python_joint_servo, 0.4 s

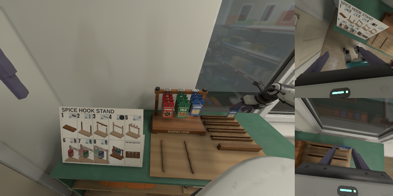R joints 122 104 -127 55 -84 52 -17, 300 -840 905, 41 -26 -88, -54 -84 0, 67. L joints 149 25 -119 82 141 -101 47, 414 151 1279, 0 0 -100, 0 -100 0, 128. Torso joints 400. Base. Head -30 36. Camera 145 -44 1385, 70 -41 -59, -50 -87 0
right.servo_j([2.121, 1.819, -2.222, 0.968, -1.471, 0.916, -0.291])
right.gripper.move(0.067)
left.servo_j([2.603, 0.437, -2.076, 1.423, 2.453, -1.755, 0.825])
left.gripper.move(0.128)
torso.move(0.400)
base.move(0.000, 0.000, 0.000)
head.move(-0.525, 0.628)

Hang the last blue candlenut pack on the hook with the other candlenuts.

right.servo_j([2.151, 1.678, -2.566, 0.815, -1.106, 0.754, -0.425])
left.servo_j([2.603, 0.438, -2.076, 1.427, 2.452, -1.752, 0.826])
torso.move(0.401)
head.move(-0.523, 0.628)
